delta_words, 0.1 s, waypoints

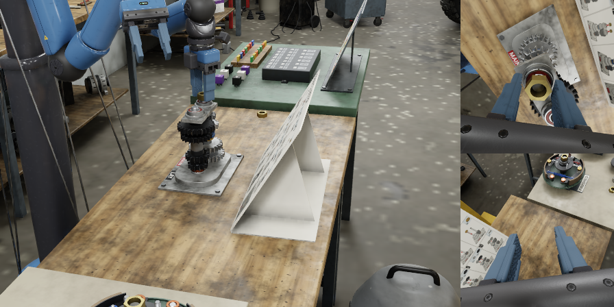R -166 333 1203, 25 68 -69, -94 0 -33, 48. L -81 517 1472, 0 100 0, 62 0 -79, 42. Base. Camera 734, -1 43 91, 100 2 0

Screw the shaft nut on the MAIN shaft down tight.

R up 1 tipaway 0 L up 1 near 1 ccw 29 B500499500
